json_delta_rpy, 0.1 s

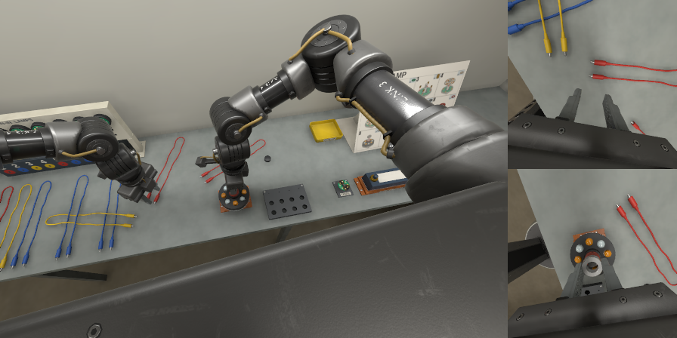R 425 -28 914, 1 9 -100, 100 -6 0, 33. L 479 240 881, 0 0 -100, 83 -56 0, 41. Base. Head -15 60. Camera 115 -17 1544, 48 -13 -87, -26 -97 0

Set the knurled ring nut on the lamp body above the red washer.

{"right": {"position": {"x": 0.1, "y": -0.3, "z": -5.7}, "grip": 0.00}}
